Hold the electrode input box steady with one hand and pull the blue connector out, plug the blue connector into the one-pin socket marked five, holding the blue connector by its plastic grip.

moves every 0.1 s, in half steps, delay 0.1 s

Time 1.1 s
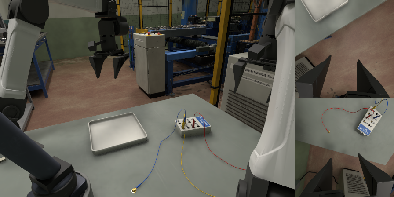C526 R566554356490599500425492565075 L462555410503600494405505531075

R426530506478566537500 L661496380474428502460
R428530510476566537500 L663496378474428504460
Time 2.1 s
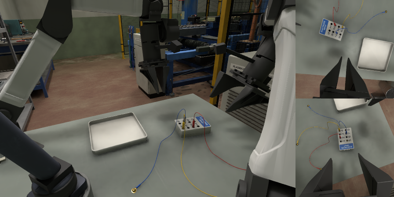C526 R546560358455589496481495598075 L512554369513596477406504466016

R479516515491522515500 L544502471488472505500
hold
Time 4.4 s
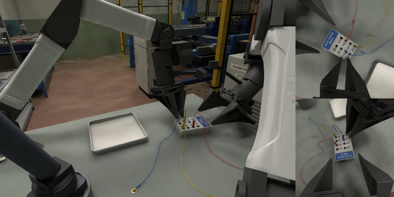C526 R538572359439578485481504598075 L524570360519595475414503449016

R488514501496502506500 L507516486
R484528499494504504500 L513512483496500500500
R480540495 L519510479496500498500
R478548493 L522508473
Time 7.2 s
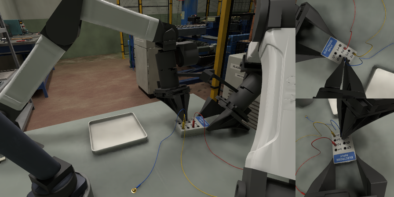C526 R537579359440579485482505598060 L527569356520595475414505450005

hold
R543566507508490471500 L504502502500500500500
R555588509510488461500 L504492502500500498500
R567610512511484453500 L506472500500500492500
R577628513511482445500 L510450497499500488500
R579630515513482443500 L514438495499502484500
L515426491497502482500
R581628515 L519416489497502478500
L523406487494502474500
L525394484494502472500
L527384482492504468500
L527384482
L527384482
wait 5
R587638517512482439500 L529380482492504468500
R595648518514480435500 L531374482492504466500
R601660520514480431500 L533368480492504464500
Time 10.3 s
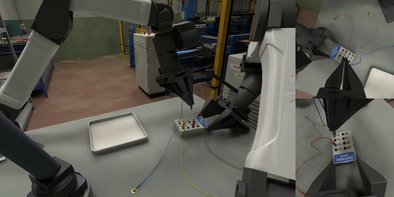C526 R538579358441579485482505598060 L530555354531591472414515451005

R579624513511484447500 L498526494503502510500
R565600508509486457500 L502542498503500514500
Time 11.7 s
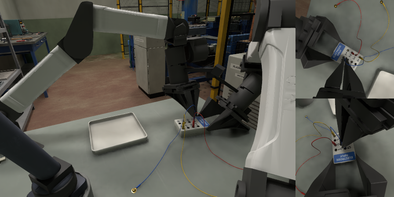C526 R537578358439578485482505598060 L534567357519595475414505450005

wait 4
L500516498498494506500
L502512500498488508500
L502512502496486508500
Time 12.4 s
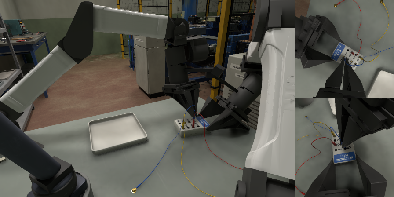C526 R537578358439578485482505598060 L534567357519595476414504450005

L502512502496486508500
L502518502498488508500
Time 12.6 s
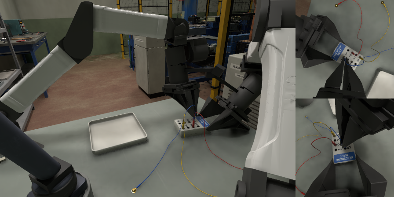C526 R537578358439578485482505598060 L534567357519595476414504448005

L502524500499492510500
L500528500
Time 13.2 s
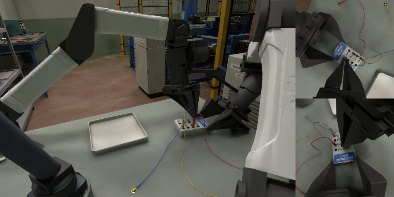C526 R537578358439578485482505598060 L534568357518595475417501445005

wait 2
L500520504500498502500
L498522508502500500500
L491542511504500504500
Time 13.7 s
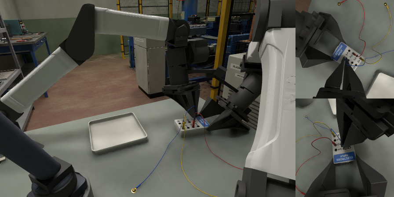C526 R537578358439578485482505598060 L534568357518595475417501444005

L481566511507500512500
L467592512511500519500
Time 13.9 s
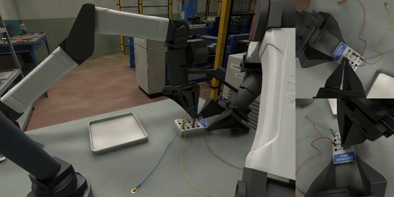C526 R537578358439578485482505598060 L534569357518595475417501444005

L453620515514498529500
L441642520516498537500
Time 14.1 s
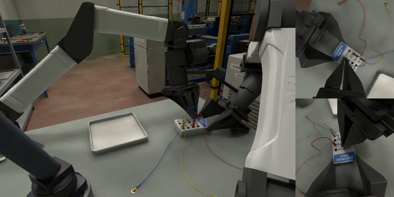C526 R537578358439578485482505598060 L534569357519595475417502444005

L431658524517498543500
L429658526519498547500
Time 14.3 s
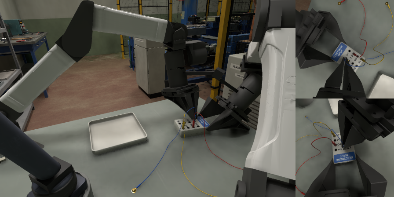C526 R537578358440578485482505598060 L534570357519595475417502444005

hold
L429654526
hold
hold
L447620521514498537500
L465588518512498527500
L481552513509498515500
L494518508504500506500
L506484502502500496500
L516458497499502488500
L518452495497502486500
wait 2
R514524499503496490500 L512474499500500494511
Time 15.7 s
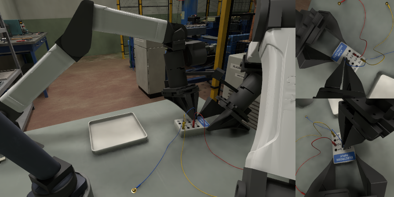C526 R537578358439578485482505598060 L534569357521595475417503444005

R510514497502498494515 L506490502500500498500
R506506498502500496500 L504496502
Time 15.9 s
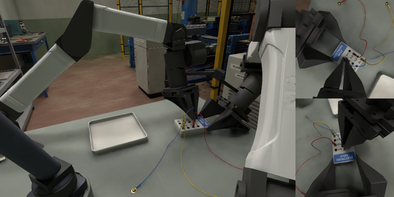C526 R537578358439578485482505598060 L534569357521594475417504444016

R502498496502502500500 L498502502
R500492494500502502500 L496492506498500498500
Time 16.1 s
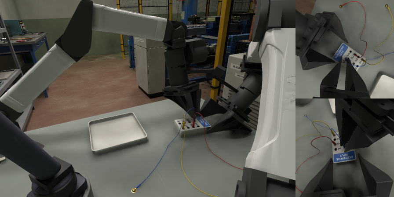C526 R538578358440579485482505598075 L535568358522594475417505444016

R502490496 L497478514498500492500
R512478501502504496500 L491470519499502490500
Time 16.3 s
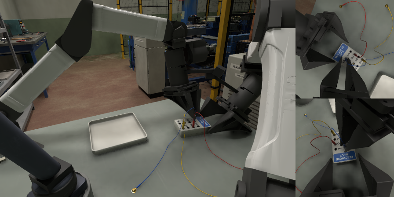C526 R538578358440579485482505598075 L535568358522594475417505444016

R522462505504508492500 L483462523
R530450506503510486500 L480446529499502488500
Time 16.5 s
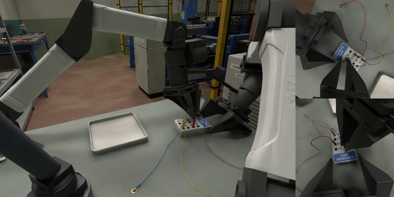C526 R538578358440578485482505598075 L535569358522594475417504444016

R537438508505512482500 L476426533501502484500
R539422512507514476500 L464414532499502486500
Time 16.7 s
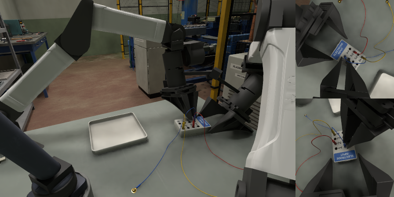C526 R538577358440579486484506598075 L533569360521594475417503444016

R539412512506514472500 L446410527
R537406510506516470500 L439406526
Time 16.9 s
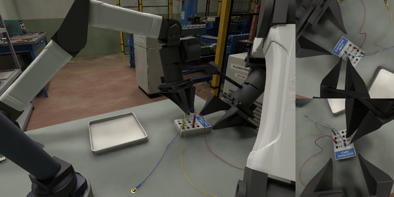C526 R541574359443581488486505599075 L531565362523594475418505444016

R533402508504516468500 L435406522497504490500
R524404503504516470500 L437406518497504490500
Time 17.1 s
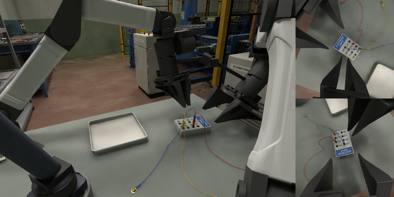C526 R543569360447585491489503599075 L528560365525594475418507443016

R514412499502512472500 L441410514497504490540
R508428498501510476500 L442418509498504492540
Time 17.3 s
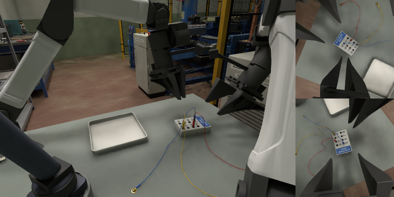C526 R544563361453588495492502600075 L524555367527593476418509443016

R504446496499508482500 L448430507498504494540
R504462498 L456446503498504496527
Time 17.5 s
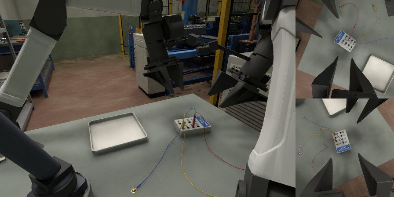C526 R545558361457590497495501600075 L521550368529593476418511443048

L464460500
R502480498500502492500 L472474498498502498500
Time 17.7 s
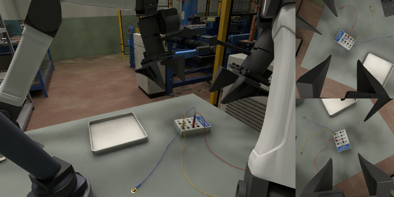C526 R545556361460591497496502600075 L519546369530592476418512444075

L478480495
hold
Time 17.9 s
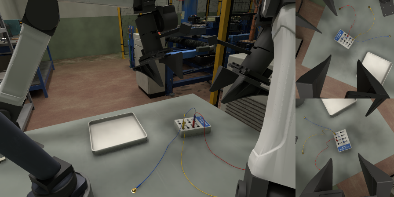C526 R545555360460592496497503600075 L518544369530592476418512444075

hold
L488478497498502496500
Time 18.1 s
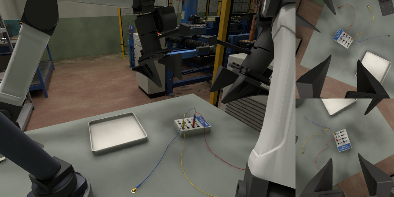C526 R546556360460592496497503600075 L517545369529592476418511444075

hold
hold
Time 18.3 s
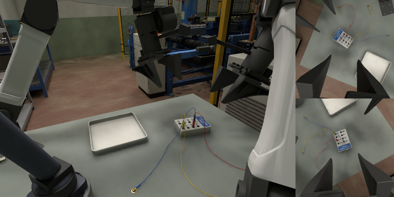C526 R546556360461592496497504600075 L517545369529592476418511444075

hold
hold
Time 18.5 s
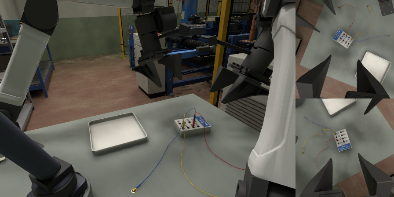C526 R546556360461592496497504600075 L517545369529592476418511444075

hold
hold
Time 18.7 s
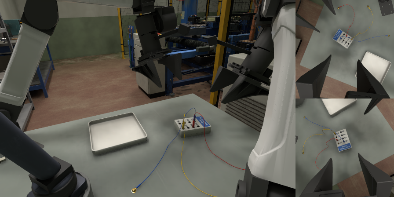C526 R546556360461592496497504600075 L517545369529592476418511444075

hold
hold
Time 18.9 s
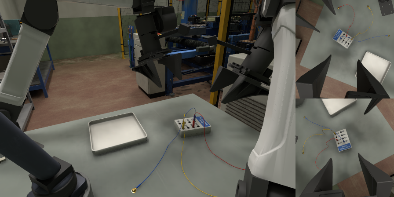C526 R546556360461592496497504600075 L517545369530592476418511444075

done
